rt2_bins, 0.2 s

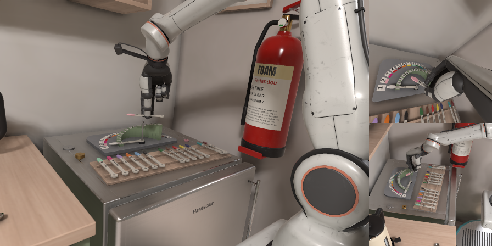R 685 -12 139, -2 -2 -100, 86 -51 -1, 5, tips 21 52 177, 34 79 178, 9 79 178, -15 60 80, -31 59 72. Base. Camera -49 430 321, 74 -63 -24, -62 -78 11

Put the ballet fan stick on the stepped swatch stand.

0 146 152 125 129 129 164 255 128 128 128 128 128 128 128 128 128 128 128 128 128 128 128 128 128 128
